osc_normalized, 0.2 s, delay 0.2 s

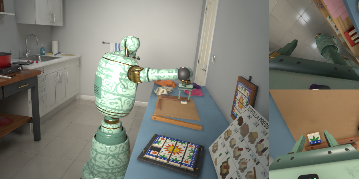R 527 -251 61, -1 0 -100, -81 58 1, 66. L 320 340 166, 0 0 -100, 0 -100 0, 110. Base. Camera -612 -1573 569, 44 86 -26, 90 -44 7

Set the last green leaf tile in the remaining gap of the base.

[0.038, 0.036, -0.015, 0.000, -0.003, 0.010, -0.20, 0.000, 0.000, 0.000, 0.000, 0.000, 0.000, -1.00, 0.000, 0.000, 0.000]
